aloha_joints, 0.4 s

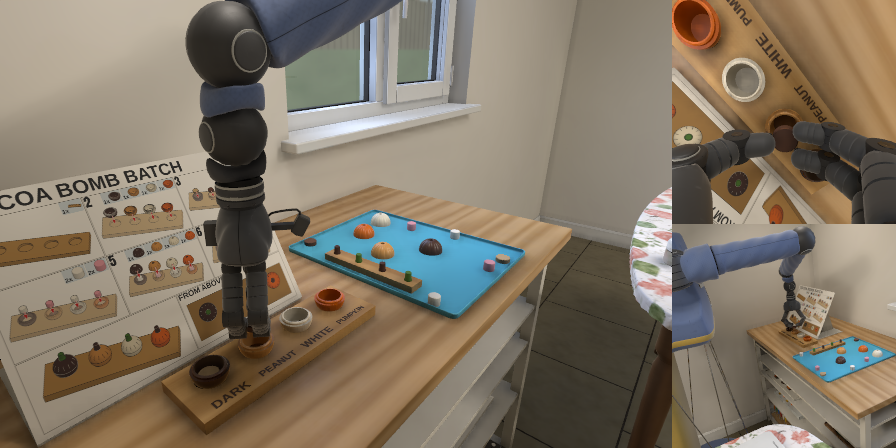R joints 96 -7 -114 90 -66 6 37, 652 255 68, 1 0 -100, -86 50 -1, 16, tips 0 -20 159, 15 18 160, -15 19 160. Torso joints 767. Base. Camera 173 450 415, 76 -54 -37, -58 -81 -1
[1.684, -0.117, -1.988, 1.568, -1.147, 0.103, 0.641, 0.11, 0.000, -0.020, 0.159, 0.015, 0.018, 0.160, -0.015, 0.019, 0.160, 0.767, 0.000, 0.000, 0.000]

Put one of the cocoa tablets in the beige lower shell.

[1.684, -0.114, -1.988, 1.571, -1.146, 0.102, 0.641, 0.09, 0.000, -0.019, 0.158, 0.015, 0.017, 0.160, -0.015, 0.018, 0.160, 0.767, 0.000, 0.000, 0.000]
